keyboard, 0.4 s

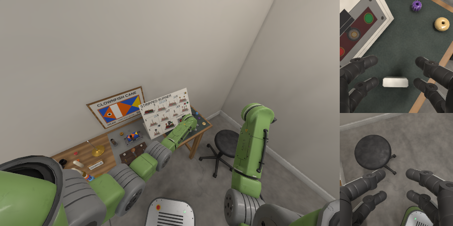R 434 529 301, 49 86 14, 28 -1 -96, 28, tips 18 -23 147, 18 22 146, -18 23 146, -18 -23 146. L 170 777 545, 20 86 47, 92 0 -40, 53, tips 18 34 147, 18 -34 147, -18 -35 146, -18 35 146. Base. Camera 830, 0 75 67, 100 0 0

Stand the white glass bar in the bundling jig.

L> a1 w1
